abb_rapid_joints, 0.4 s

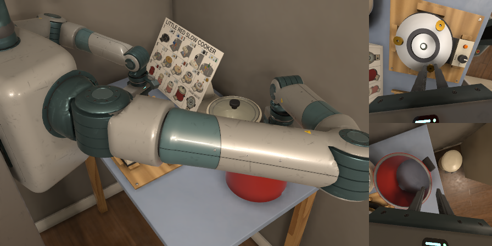R joints 84 71 -99 114 -98 77 -91, 500 -427 181, 0 0 -100, -70 -71 0, 38. L joints 70 30 -93 110 68 -84 -7, 515 102 96, 0 1 -100, -100 -2 0, 24. Torso joints 808. Base. Camera -251 -665 961, 62 46 -64, 58 -81 -2
T_ROB_R: MoveAbsJ [83.7,70.7,-98.8,114.1,-98.0,77.3,-91.2], vmax, fine, tool0;
T_ROB_R: g_MoveTo 37.8;
T_ROB_L: MoveAbsJ [69.5,30.0,-93.4,109.9,68.1,-83.9,-7.2], vmax, fine, tool0;
T_ROB_L: g_MoveTo 23.6;
Set_torso [808.4];
Set_base [0.0,0.0,0.0];

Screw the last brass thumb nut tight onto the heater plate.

T_ROB_R: MoveAbsJ [83.7,70.8,-98.8,114.1,-98.0,77.3,-91.2], vmax, fine, tool0;
T_ROB_L: MoveAbsJ [75.2,29.4,-101.1,109.8,71.1,-77.9,-67.7], vmax, fine, tool0;
T_ROB_L: g_MoveTo 20.3;
Set_base [0.3,0.2,0.0];
